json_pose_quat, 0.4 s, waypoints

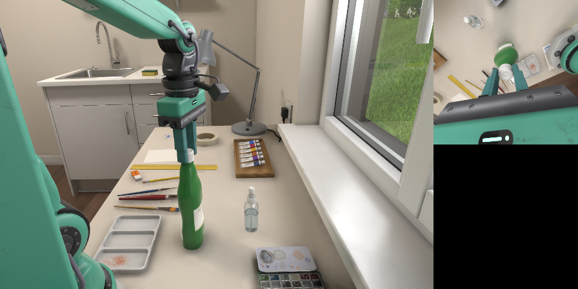R 276 49 225, 0 0 -100, -90 -43 0, 29. Camera -31 -376 461, 62 68 -39, 73 -69 -4
{"arm": {"position": [0.276, 0.049, 0.225], "rotation": [0.001, -0.846, 0.533, -0.001], "gripper": 0.029}}

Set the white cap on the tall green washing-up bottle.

{"arm": {"position": [0.273, 0.049, 0.220], "rotation": [-0.002, -0.515, 0.857, 0.000], "gripper": 0.001}}
